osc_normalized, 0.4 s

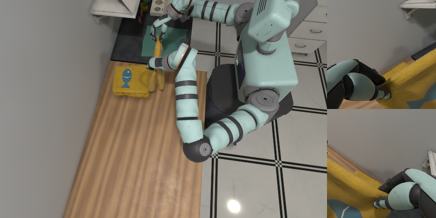R 502 -81 289, 0 35 -94, 100 0 0, 2, tips 11 40 104, 18 53 106, 2 56 105. L 502 61 289, 0 -34 -94, -100 0 0, 3, tips 13 -39 105, 19 -53 107, 3 -54 105. Base. Camera 448 484 901, 2 -36 -93, -100 -6 0

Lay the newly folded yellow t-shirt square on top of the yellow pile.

[-0.010, 0.008, 0.005, 0.000, 0.000, 0.000, 0.99, 0.000, 0.000, 0.000, 0.000, 0.000, 0.000, 0.000, 0.000, 0.000, -0.010, 0.008, 0.004, 0.000, 0.000, 0.000, 1.00, 0.000, 0.000, 0.000, 0.000, 0.000, 0.000, 0.000, 0.000, 0.000, 0.042, -0.051, 0.001]
